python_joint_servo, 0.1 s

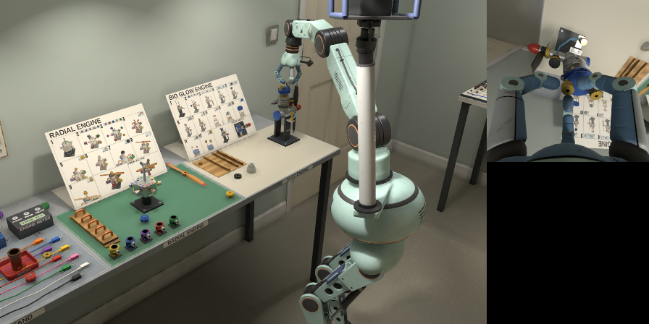R joints 45 38 58 10 80 -107, 442 -419 1070, 3 6 -100, 50 87 7, 28, tips 0 -22 132, 19 11 133, -19 12 133. Torso joints 268. Base. Camera -357 1651 1871, 39 -79 -48, -89 -45 2
arm.servo_j([0.793, 0.669, 1.005, 0.169, 1.390, -1.870])
arm.gripper.move(0.028)
arm.move_thumb(0.000, -0.022, 0.132)
arm.move_index(0.019, 0.011, 0.133)
arm.move_middle(-0.019, 0.012, 0.133)
torso.move(0.268)
base.move(0.000, 0.000, 0.000)

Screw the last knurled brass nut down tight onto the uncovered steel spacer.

arm.servo_j([0.793, 0.669, 1.003, 0.170, 1.393, -2.212])
arm.gripper.move(0.029)
arm.move_thumb(0.000, -0.023, 0.132)
